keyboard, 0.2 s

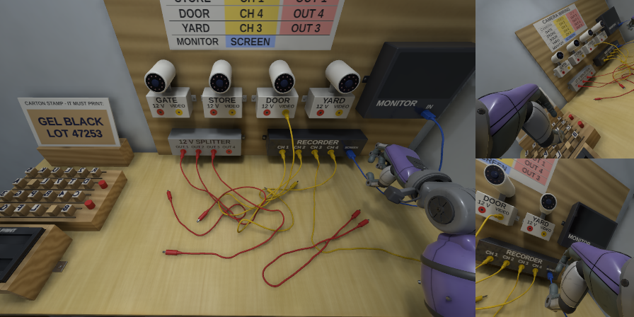R 331 362 356, -10 84 53, 29 -49 82, 13, tips 17 27 107, 17 67 108, 6 44 74, -10 40 66. L -460 292 203, 14 93 35, -35 38 -86, 17, tips 15 -24 124, 16 -69 125, 6 -43 74, -10 -40 66. Base. Head 0 43. Camera 514, 0 68 74, 100 0 0

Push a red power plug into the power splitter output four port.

R> d6 f9 w20 e12 j4 L> x1
